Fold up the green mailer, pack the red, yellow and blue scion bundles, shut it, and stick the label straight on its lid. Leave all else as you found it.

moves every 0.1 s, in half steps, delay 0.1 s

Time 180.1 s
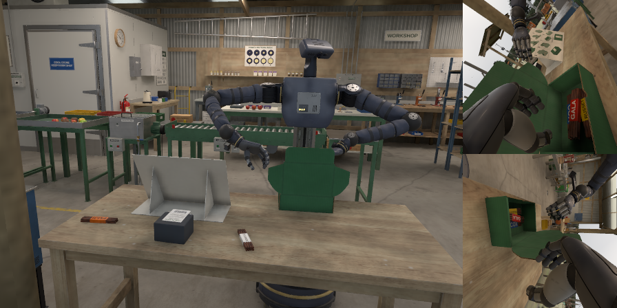C513 R536599619531570435591496540044t515518625i521576625m504576625r487577622l473579609e478530705 L618609639474589463594533513037t515479624i521427625m504427625r488427621l472424610e729548663

R509504502481468497500i500499500 L528486500481532504500
R507502504483468496500t500501500 L528488500481532504500
R507502501484468497500 L527488499481532504500
R507504501483468496500r500499500 L527488496482530503500t500501500m500499500r500499500
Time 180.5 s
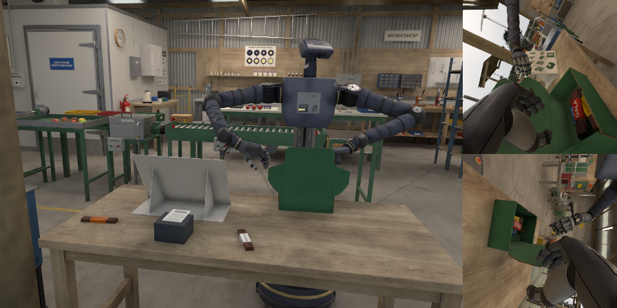C513 R539599620549560437579501562042t515518625i521576625m504576625r487576622l473578609e480533701 L623606639461582458592536485037t515479624i521427625m504427625r488427621l472424610e735541667

R506504502481468495500i500499500m500499500 L526488493482530503500
R504506508481470492500t500501500l500499500 L525490492481530504500
R505506510479470488500 L525490492479530503500
R505508510480470486500 L525490489479530503500
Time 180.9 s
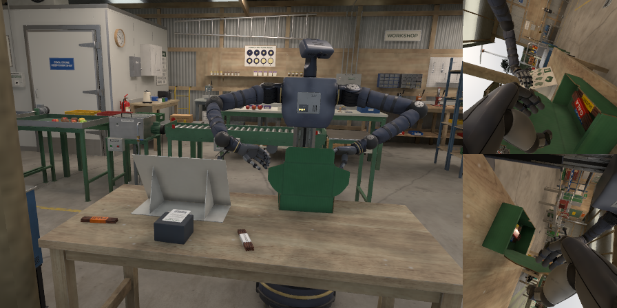C513 R541600621567547442562507578041t515519625i521575625m504575625r487575622l473577609e482538697 L628603637449574456585534459038t515480624i521427625m504426625r488426621l472424610e738535670

R504506508481472489500m500499500 L524492487479530503500
R504506508482474490500 L523494482478530505500
R505504504488482493500 L522494480478530505500
R502504501495492496500 L520496480479526503500
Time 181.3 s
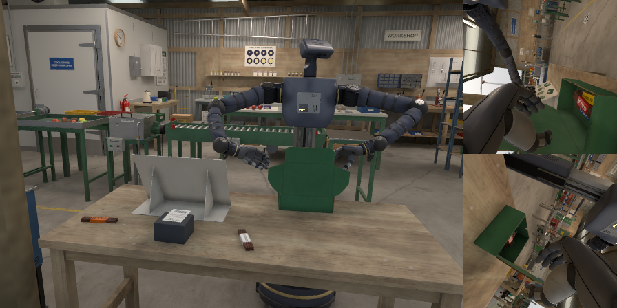C513 R542601623580534451548513587040t515519625i521575625m504574625r487575622l473577609e485542694 L633601634437565458572528436038t515480624i521427625m504426625r488426621l472424610e738534670

R500500500498498499500 L512498486487516502500
hold
L499500502500500500500
hold
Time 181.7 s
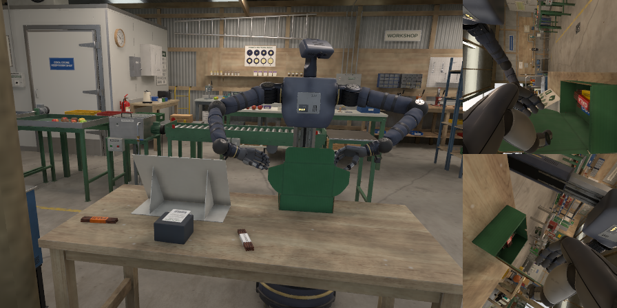C513 R542601623581534451547514587040t515519625i521575625m504574625r487575622l473577609e486542693 L634601632433562459566525429038t515480624i521427625m504426625r488426621l472424610e738534669

L503500500497502500500
L510500488490512502500
L516500472481520504500
L518500463475524505500
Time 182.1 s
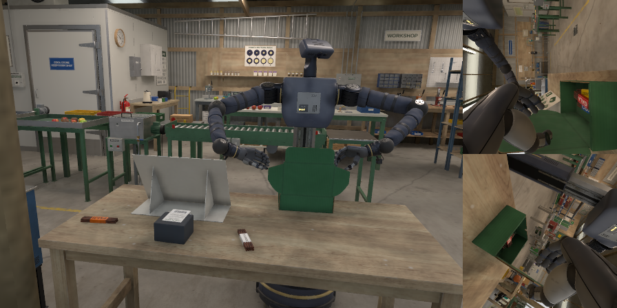C513 R542600623580534451547514587040t515519625i521575625m504574625r487575622l473577609e486542693 L636600629429557460560520423038t515480624i521427625m504426625r488426621l472424610e737535668

L518500460472526505500
L518502460474526507500
L518502457474526507500
L516502456472526505500
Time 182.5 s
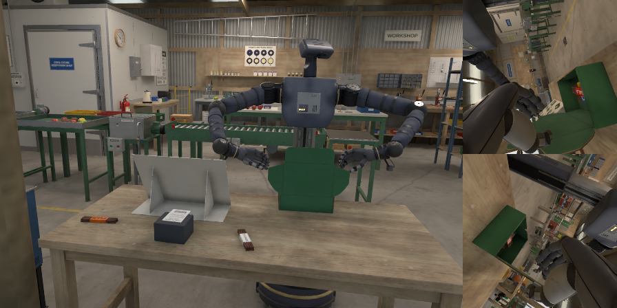C513 R542601623580534451547514587040t515519625i521575625m504574625r487575622l473577609e486542693 L639600622420547464545508411038t515480624i521427625m504426625r488426621l472424610e735536665

L516504456472524505500i500499500l500499500
L516504456474524507500
L516502459475524505500
L511500475485514503500
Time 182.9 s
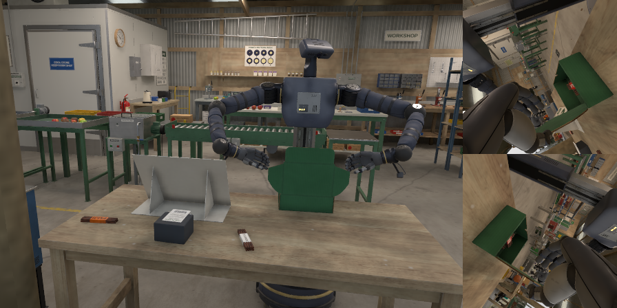C513 R542601623580534451547514587040t515519625i521575625m504574625r487575622l473577609e486542693 L643601611411535473525488404039t515480624i521426625m504426625r488426621l472423610e728540658

L502500491
hold
hold
hold
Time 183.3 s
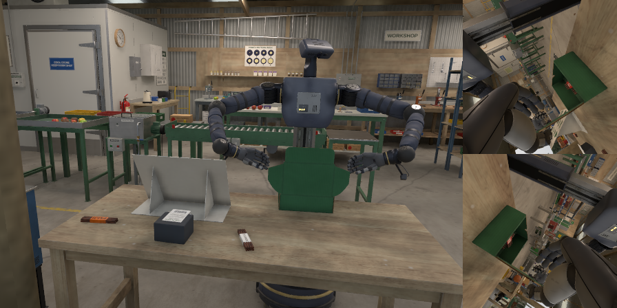C513 R542600623580534451547514587040t515519625i521575625m504574625r487575622l473577609e486542693 L643601610410534473523486404039t515480624i521426625m504426625r488426621l472423610e727540657

hold
R508504496t500502500i500499500r500497500l500497500 L491502498t501499500i500501500r500502500l500503500
R515506492t500507499i500497500m500498500r500494500l500494500 L483506496t501494500i500504500m500501500r500505500l500505500
R516508490t500505500i500495500m500495500r500495500l500495500 L480508493t500496500i500505500m500504500l500504500
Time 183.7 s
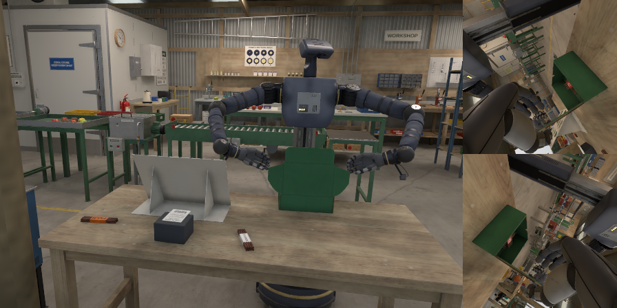C513 R543601623580534451547514587039t515520625i521574625m504574625r487574622l473575609e486542693 L642601610410534473523486404038t515479624i521426625m504426625r488427621l472425610e727540657

R516508490t500504500i500495500r500495500l500495500 L482508493t500497500i500505500r500505500l500505500
R518508491t500503500i500495500m500495500 L481508495t500497500i500505500m500504500
R518506491t500502500i500499500m500499500r500495500l500496500 L481508495i500505500m500504500r500505500l500505500
R516506490t500507498i500497499m500498499l500496500 L481506495t500497500i500504500m500504500
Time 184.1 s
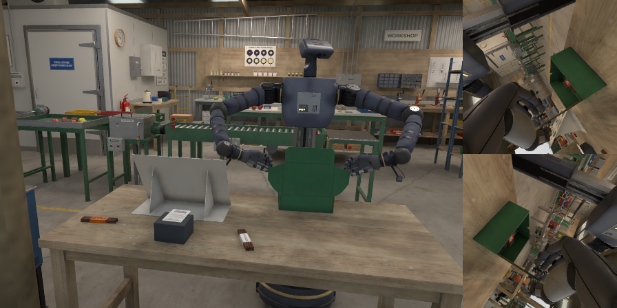C513 R547603620580534451547514587027t515526624i521568625m504568625r487567622l473569609e488544690 L637603608410534473524486404026t515474624i521434626m504431625r488433621l472431610e723542654

R517506489t500504500i500495500m500495500r500495500l500495500 L480506496t500497500i500505500m500504500r500505500l500505500
R516508490i500496500 L481506495t500497500m500504500
R514506493t500501501i500497501 L485506496t500497500m500504500
R508502496t500499500i500501500m501500500 L491504498t499497500m500504500
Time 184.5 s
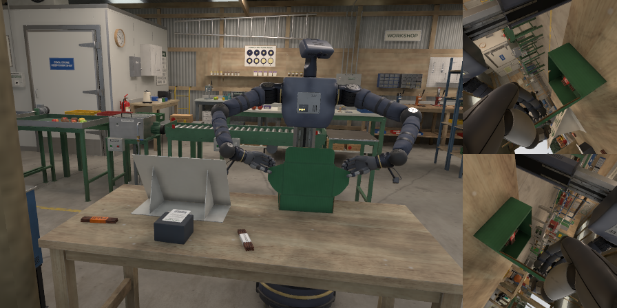C513 R551604618580534451547514587018t515530624i521564625m504563625r487562622l473564609e490546687 L633604607410534473524487404018t516471624i521439626m504437625r488438621l472436610e721544652

Rt500504499i500497499m500499499 Lt499500500i500501500m500499500
Rt500502500i500498500m500498500 Lt500495499i500504499m500501500
Rt500503500i500498500m500499500r500496500l500496500 Lt500496500i500504500m500504500r500504500l500504500
Rt499500501m500498501r500497500l500497500 Li500505500l500506500
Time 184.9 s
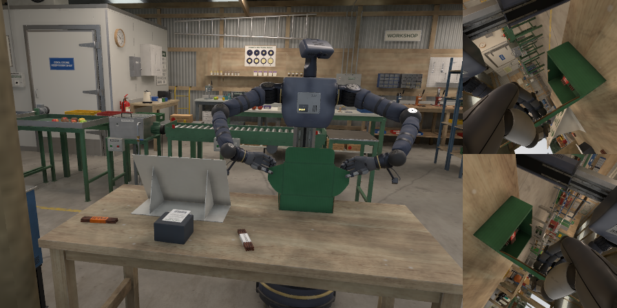C513 R551604618580534451547514587014t516533624i521562625m504562625r487561622l473563609e490546687 L633605607410534473524486404011t515467624i521442625m504439625r488439621l472437610e721544652

Rt499503500i500495500m500496500r500495500l500495500 Lt500498501i500504500m500505500r500505500l500506500
Rt500504500i500496500m500495500r500495500l500495500 Lt500497500i500505500m500505500r500505500l501506500
Rt500505500i500495500m500495500r500495500l500495500 Lt500496500i500505500m500505500r500505500l501506500
Rt500504500i500495500m500495500r500495500l500495500 Lt500495500i500501500m500505500r500505500
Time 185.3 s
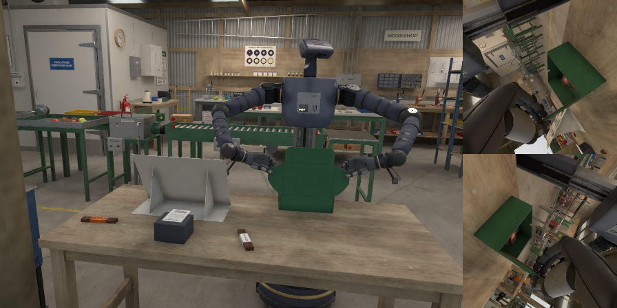C513 R551604618580534451547514587007t515536624i521558625m504558625r487556622l473558609e490546687 L633605607410534473524486404004t515464624i521445626m504445625r488445622l472444610e721544652

Rt500504500i500495500m500495500r500496500l500496500 Lt500498500i500503499m500500499r500506500l500504499
Rt500499500i500495500m500495500 Lt501493498i500506498m500501499
Rt500505498i500498499m500500499r500497500l500497500 Lt501488495i499509497m500502498r500502499
Rt501511496i500496498m500499498 Lt501486494i499509496r500502499
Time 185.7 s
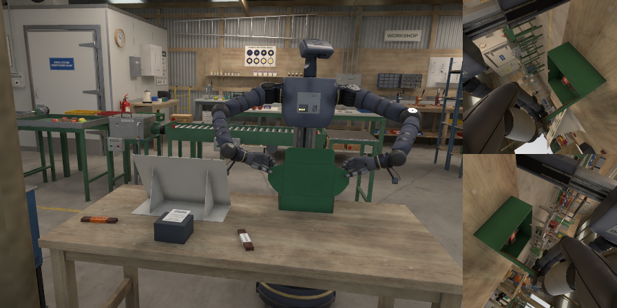C513 R551604618580534451547514587002t515536625i521554626m504553626r487551622l473553609e490546687 L633604607410534473523486404001t515462624i521447626m504446625r488449622l473449609e721544652

Rt502517494i499495497m500499498l500499500 Lt501486495i499510496m500503499l500501500
Ri499494497m500498499r501497499 L500500500499500502500
R499500502502502501500t501513495i499493497m500497499r501496498 L502500501500498500500
R501500508507512504500 L501498508507488495500r501503499l500501500
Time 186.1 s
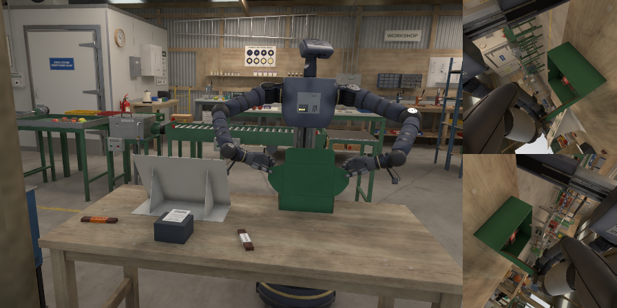C513 R551604618580534451547513587000t515539624i521554625m504554625r487551622l473551609e490545687 L633605607410534473524486404000t515462624i521447626m504447624r487450622l473450609e721544652

R504498517513522506500 L499498517512478492500
R508498522519528505500 L498496524516472490500
R509498523522530505500m501498499 L497496526519470490500
R512498523523530504500t502514495i500496498 L495498525521470491500
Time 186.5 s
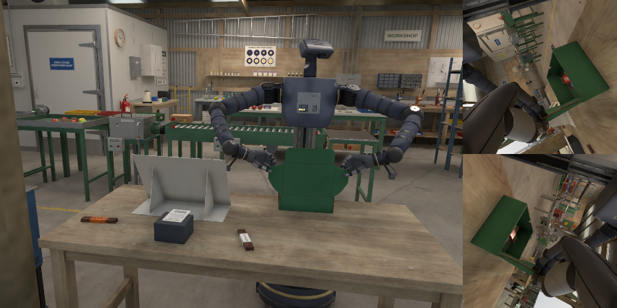C513 R552604621568544442563506578000t515538624i520552624m504553625r487551622l473551609e485542695 L633604611419544461541495409000t515463624i520449625m504448624r488449622l473451609e727541657

R513498522523530504500i500497499m500499500 L492498522521470491500i500507498
R514500520521530502500r501497499 L489500522522470492500i500506498
R516502519523530501500 L488500521524470494500
R519502518524530499500t502515495r501496498 L486500520524472494500
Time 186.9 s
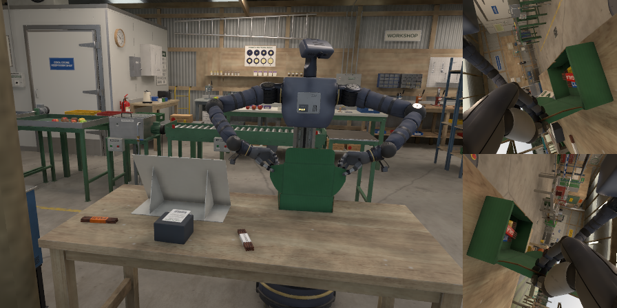C513 R555604625554554435579496562000t514538624i521551624m504553625r488552622l473551609e481539701 L631604615432555452560505420000t514464624i521451625m504448624r488449622l473451609e731538661

R521502515525528498500t503515495i500498499e492484509 L482500519522472495500t503485495i500503499m500501500r500504498
R522502511527528496500t504515495 L480502517524470497500
R522502508525530495500 L478502513527470499500t504485495
R523502507524530494500 L477502512526472501500t505484494
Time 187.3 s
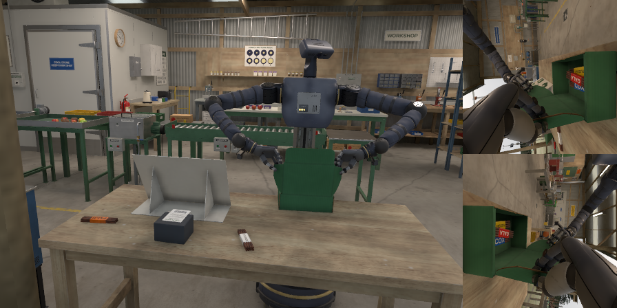C513 R559604628541564436590485542000t513538624i521552624m504553625r488553622l473551609e480536704 L628604619444565448576516437000t513463624i521450625m504448625r487447622l473451609e732536661

R525504505525528492500 L475504511524472502500
R526504503525528489500t505514495r501494497 L475504508526472503500t506485495i499504498
R526504501525528489500t506514495 L475504505527472505500r502506497
R525504498523528488500 L473504501526472506500r502507497
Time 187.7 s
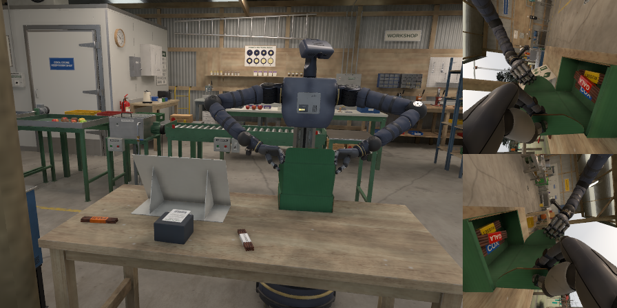C513 R563604629533572439594475522000t513539624i521552624m504553625r488554622l473551609e479536704 L624603622452572450586525455000t513462624i521449625m504447625r487447623l472451609e731536661

R525506498520526486500i500497499m500498499 L475506502522474508500
R522514508508520491500l500499500 L481516513509480508500r501505497
R518524523493512496500t506514496 L489526525495488506500
R511532533482504500500l502498499 L496536533485496503500
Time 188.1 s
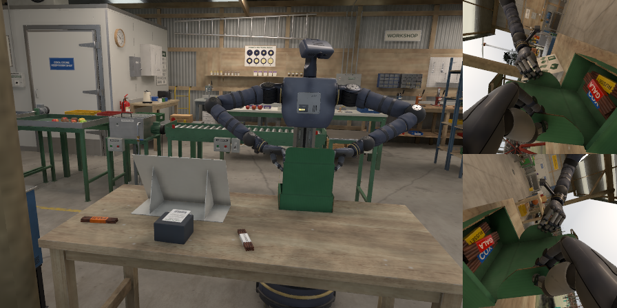C513 R568604631528572437594467504000t513539624i521554625m504554625r488553622l471552609e480541706 L620604625457572446590533472000t513463624i521448625m504447625r488447622l470450609e732544664

R507542538476498503500t507514496r500495497 L500544537477502499500t506487496r500503498l504501500
R505548538472494508500t507514495 L503552534473504498500t502493498i500504499m500500499r500501500l503500500
R500554531473494511500i499495498r501496498l502500500 L504554529471508497500
R500558528473492511500l503501500 L508560525471510494500t503491497i500506498l502500500
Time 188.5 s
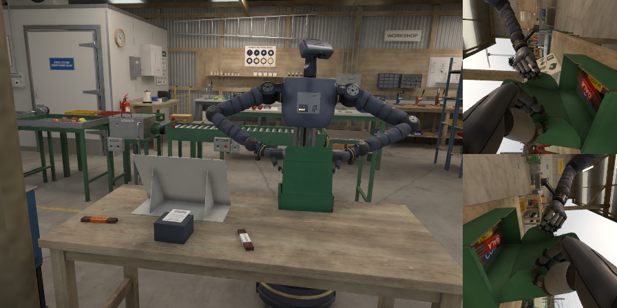C513 R569610639526558423596475513000t516539624i521554625m504553625r487553621l471550608e481554721 L621610633455558432589525463001t513464624i521448626m504447624r488448622l469450609e734559679

R499560526471490512500t504513495i500494498 L506560521471510494500t503489497i499507498m500502500l503499500
R498560521471492515500 L506560518470508493500t503488496i499507497r500501499
R497560519471494515500t501513496i500493498m501497499l502503501 L504558517468506491500t502487496i499508497
R498544512481496510500 L505542510477504493500m501503499
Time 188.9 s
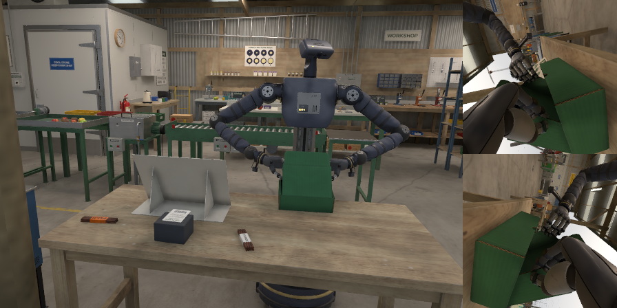C513 R569621644525541412597490523000t518540624i521554625m504553625r488552621l473550608e487566733 L622621637453542422588510453000t514462624i521449626m504448625r488449621l471449609e730573697

R499524504493498505500 L503520503t502487496
Lt502486496i499509497l501501500
hold
hold
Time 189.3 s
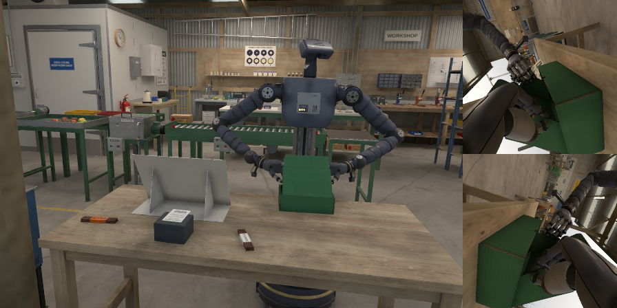C513 R569623644525538411597493524000t517540624i521554626m505553625r488552621l473554609e488568735 L623623637453539421588507452000t514462624i521448626m504448625r488449621l471448609e729575700

Rt500513495i499492497r500498499
Lt502488496i500508497m500501499l500502499
L499502502t502489496i500507497
hold
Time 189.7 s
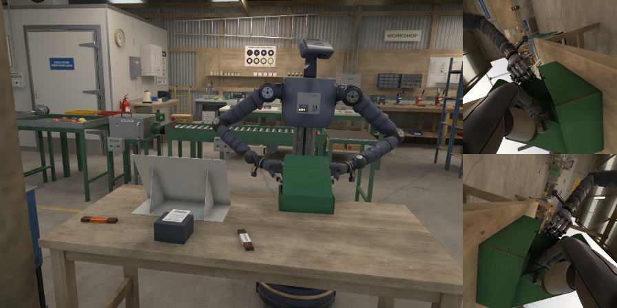C513 R569623645525539411597493524000t517540624i521554626m505553625r488552621l473554609e488568735 L623623637454539421588507452000t514462624i522449626m504448625r488449621l471449609e729575700

Lt502488496i499507497m500502499
Rt499512495 Lt502486495i499508497l500501500
Lt502485495i499509497
Lt501490497i499506498
Lt500498500i500501500m500501500l500501500
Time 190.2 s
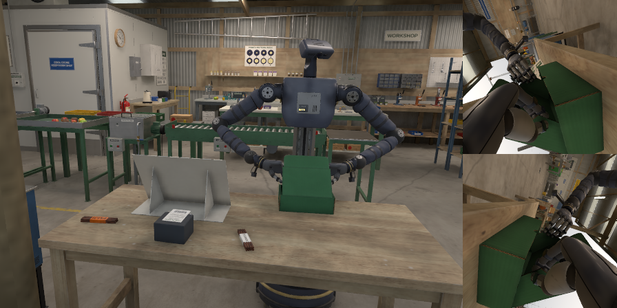C513 R568623645525539411597493524000t517540624i521554626m505553625r488552621l473554609e488568735 L623624638453539421588507452000t514462624i522449626m504448625r488449621l470448609e729575701

Lt500502500i500498500m500499500r500499500l500499500
R501500498 Lt500503500i500497500m500497500r500497500l500498500
Li500496500l501500499
Li500496500l500498499
Li500495500l500498500
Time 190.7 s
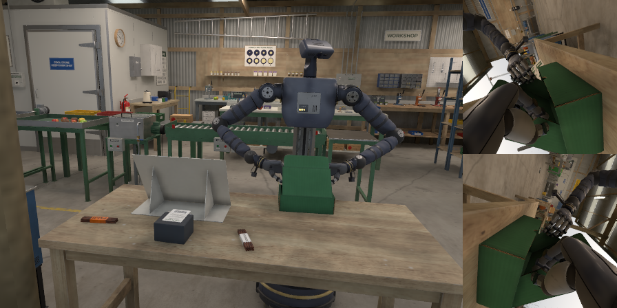C513 R569623644525539411597493524000t516540624i521554626m505553625r488552621l473554609e488568735 L623624638453539421587507452004t513467625i521449626m504446625r488446621l471448609e729575701

Li501494500
Rt498512496r500499499l500498499 Li501492500
Lt501498499i501496499
Lt502501499i500497500m500497500r500497500l500497500
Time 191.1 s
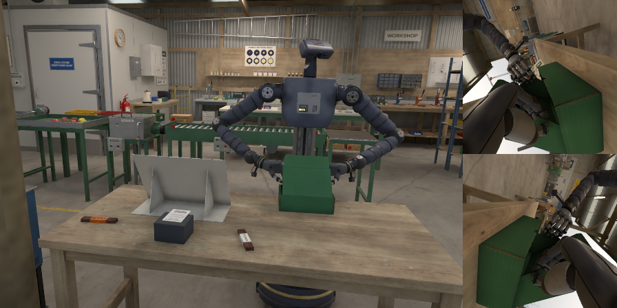C513 R569623644525539411597493524000t516540624i521554626m505553625r488552621l473554609e488568735 L623624638453539421587508452007t513467625i522443626m504445625r488446621l471445609e729575701

hold
Lt501502500
hold
Lt501503500i500495500m500496500r500495500l500494500
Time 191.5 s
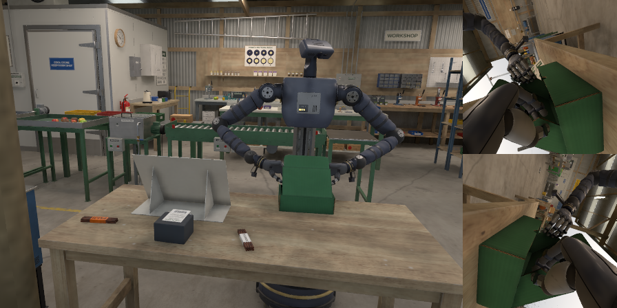C513 R569623644525539411597493524000t516540624i521554626m505553625r488552620l473554609e488568735 L623624638453539421587508452012t514469624i522442626m504442625r488443621l471442609e729575701

L502498501l500493500
L506494508t501504500i499495500m500494501r500494501l501493500
Rm500497498r500499500l501499500 L524484521t500501500m500496500r500496501l501495500
L544476529t500499500i499498499m500497500
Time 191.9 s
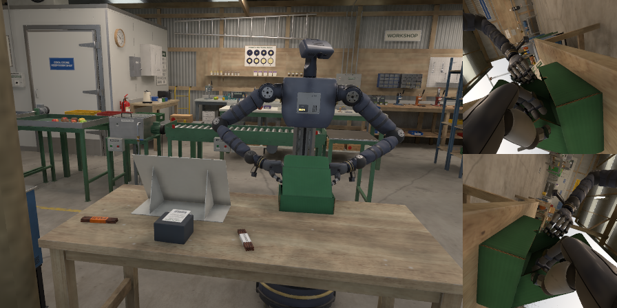C513 R569623644525539411597493524000t516540624i521554626m505553625r488552621l473554609e488568735 L624623639453539421587508452021t515473624i521437626m504437625r488437621l472435609e731573703

L561480520r500498500
L564484502502496501500t500500501i500498500m500498500r500498500l500498500
L545480481503488505500t500501500
L521472466506480508500t500503500i500497500m500497500r500497500l500497500
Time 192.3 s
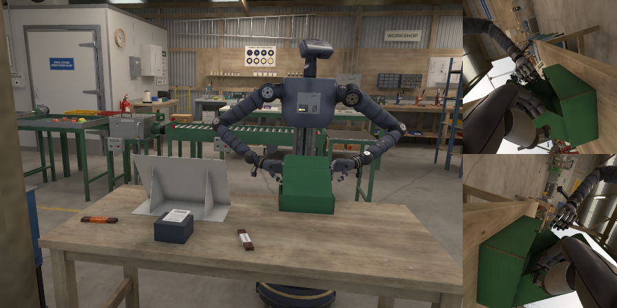C513 R569623644525539411597493524000t516540624i521554626m504553625r487553621l473554609e488568735 L635619642454540421588508453022t515472624i521435625m504435625r488435622l472432609e736567711

L498462456509472511500t500502500
Rt497512496 L483456452510468513500t500503500i500497500m500497500r500497500l500497500
L477452449511468515500r500498500
L476452451512468513500t500504500i500496500m500497500r500497500l500497500
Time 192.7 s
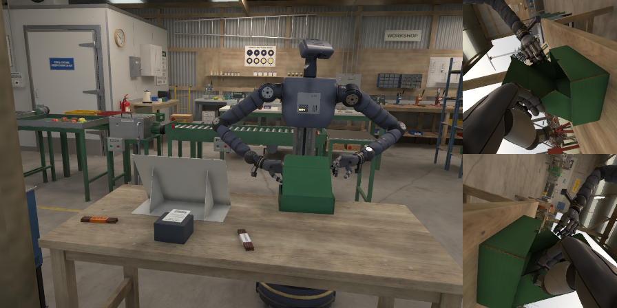C513 R569623644525539411597493524000t516540624i521554626m504553625r487553621l473554609e488568735 L636610632468542415595519474028t515475624i521432625m504431625r488431622l472429609e735569709

L476458457514468514500i500497500
L478464464514470517500t500504500i500496500m500496500r500496500l500496500
L479466466516472519500
L479466466517472517500t500504500i500497500m500496500r500496500l500496500
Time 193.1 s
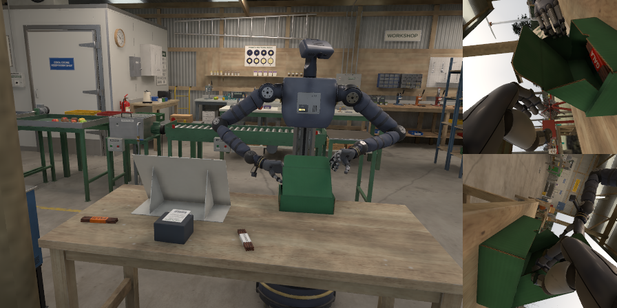C513 R569623644525539411597493524000t516540624i521554626m504553625r487553621l473554609e488568735 L631601623483549415595532499036t515479624i521427625m504428625r488427622l472425609e730574702

L477470468518472515500
L476472472518472515500t500504500i500496500m500497500r500496500l500497500
L475476477519474518500i500497500
L476478479520474520500t500504500i500496500m500496500r500496500l500496500
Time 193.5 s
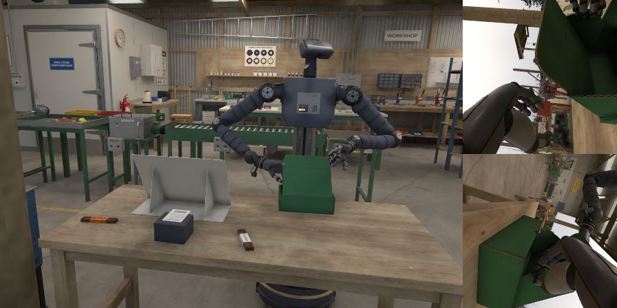C513 R569623644525539411597493524000t516540624i521554626m504553625r487553621l473554609e488568735 L627596617493558419589540521043t515482624i521425625m504424625r488424622l472422609e724580697

L474478481521474518500m500497500r500498500l500497500
L472482484521476518500t500504500i500496500m500496500r500496500l500496500
L469488490523478517500
L467492496524478518500t500504500i500496500m500496500r500496500l500496500
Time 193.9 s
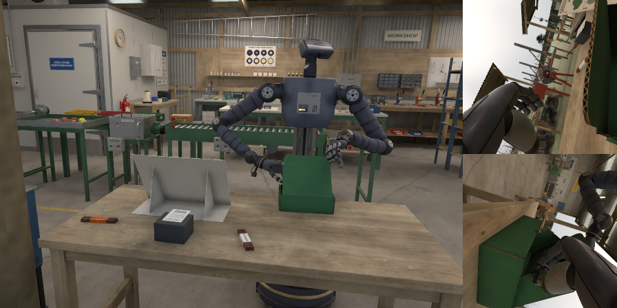C513 R569623644525539411597493524000t516540624i521554626m504553625r487553621l473554609e488568735 L622592613498570429576547544051t515486624i521420625m504420625r488420622l472418609e710590693

L464492499524478518500
L465492502526478516500t500504500i500496500m500496500r500496500
L461496506526480516500l500498500
Rt498508497i500494498m500498499r500499500l500499499 L457502514528482516500t500505500i500496500m500496500r500496500l500496499
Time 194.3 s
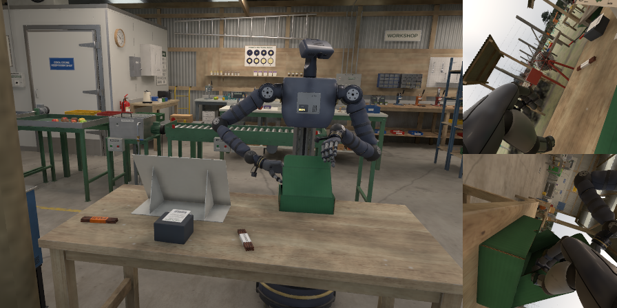C513 R569623644525539411597493524000t516540624i521554626m504553625r487553621l473554609e488568735 L613590614499584445559545567060t514491624i521415625m504415625r487415622l472413609e689599690

Rt499502500i500499500m500499500r500499500l500499500 L455502517528482516500i500497500r500497500e425512489
Rt500499500i500501500m500501500r500501500l500501500 L454504521528484516500t501505500i500495500m500495500r500495500e444500474
Rt500498500i500502500m500503500r500503500l500503500 L451508527531486513500e458494462
Rt500501500i500500499m500500499r500501500l501500500 L450510534532488511500t500505500i500495500m500495500r500495500l500498499e462490458
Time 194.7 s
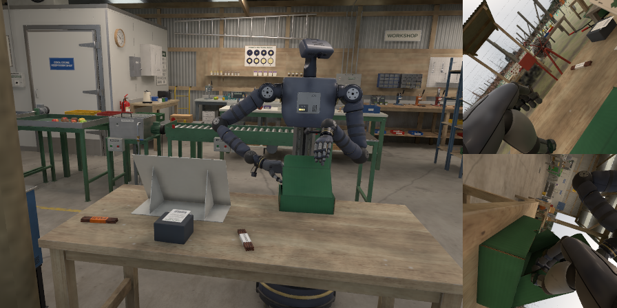C513 R568623645525539411597493524001t516538625i521555626m504554625r487553621l473555609e489568735 L603592619494593464545534582070t515496624i521410625m504411625r487410622l473410608e675599685

Rt500500499i500501500m500501500r500501500l500501500 L452510535529488512500i500497500e468490460
R498496506t500495500i500506500m500505500r500506500l500507500 L459510533526490509500l500498500e476490467
R490486521t499490500i500508500m500509500r500509500l500509500 L478506520516494506500t501503500e487494481
R485480530t499489500r500508500l500509500 Lt502503500
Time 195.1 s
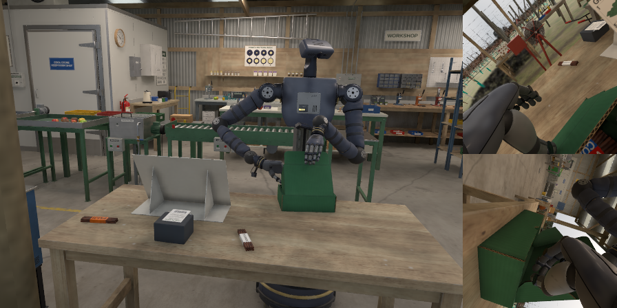C513 R568623645525539411597493524007t516536624i521559626m504558625r487558621l473560609e488567736 L593594626490598483536519591077t514499625i521407625m504407625r487406622l472407608e670597679

R492486519t499495500 Ll500498499
R498496506500498500500t500499500
Rt500501500
Lt502502499
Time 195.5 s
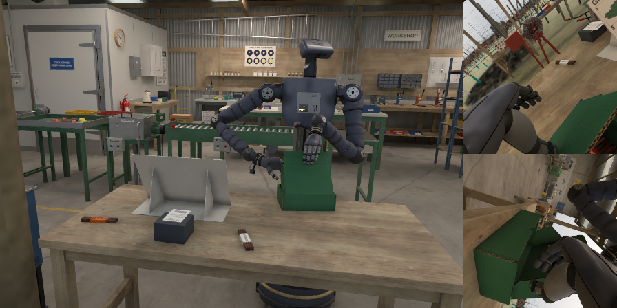C513 R566621649525539411597493525020t515529624i521563625m504564625r487564621l473566609e486565738 L593594627489598484536519592078t515500625i521407625m504407625r487406622l473407608e670597679

Rt500501500
R502498501
hold
hold
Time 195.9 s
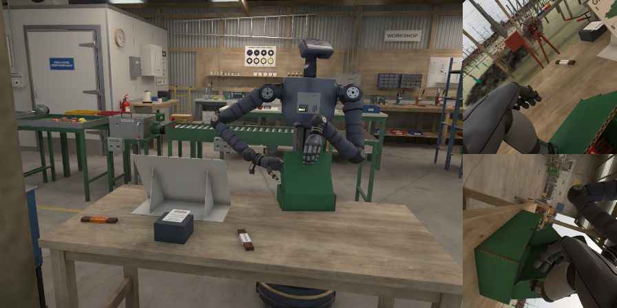C513 R566621649526539411597493525019t515530624i521563625m504564625r487564621l473566609e486565738 L593594627489598484536519592078t515500624i521407625m504407625r487406622l473407608e670598679

R473494511t500499500i500501500m500501500r500501500l500501500
R444488520
R434484513503500500500 Lt501502500
R443478494507500498500 Lt500502501
